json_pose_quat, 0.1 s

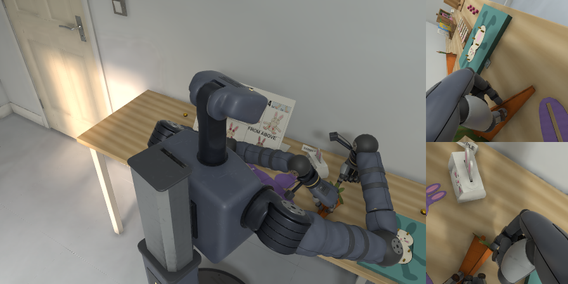R 524 -163 91, -41 6 -91, 90 17 -40, 0, tips 21 44 80, 17 52 125, 6 44 74, -10 40 66, -23 39 60. L 442 -168 28, 33 5 -94, -14 99 0, 0, tips 16 -36 124, 16 -58 125, 6 -44 67, -10 -42 59, -22 -40 54. Base. Camera -394 -475 987, 53 57 -63, 73 -68 0
{"right": {"position": [0.524, -0.163, 0.091], "rotation": [0.180, -0.633, -0.744, 0.115], "gripper": 0.000, "thumb": [0.021, 0.044, 0.080], "index": [0.017, 0.052, 0.125], "middle": [0.006, 0.044, 0.074], "ring": [-0.010, 0.040, 0.066], "little": [-0.023, 0.039, 0.060]}, "left": {"position": [0.442, -0.168, 0.028], "rotation": [0.169, -0.069, 0.983, 0.012], "gripper": 0.000, "thumb": [0.016, -0.036, 0.124], "index": [0.016, -0.058, 0.125], "middle": [0.006, -0.044, 0.067], "ring": [-0.010, -0.042, 0.059], "little": [-0.022, -0.040, 0.054]}, "base": [0.000, 0.000, 0.000]}

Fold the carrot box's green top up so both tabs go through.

{"right": {"position": [0.521, -0.163, 0.092], "rotation": [0.180, -0.632, -0.744, 0.116], "thumb": [0.021, 0.044, 0.081], "index": [0.017, 0.046, 0.124], "little": [-0.022, 0.039, 0.060]}, "left": {"rotation": [0.170, -0.069, 0.983, 0.012], "thumb": [0.017, -0.042, 0.122], "index": [0.017, -0.052, 0.123], "ring": [-0.010, -0.042, 0.060], "little": [-0.021, -0.041, 0.054]}}
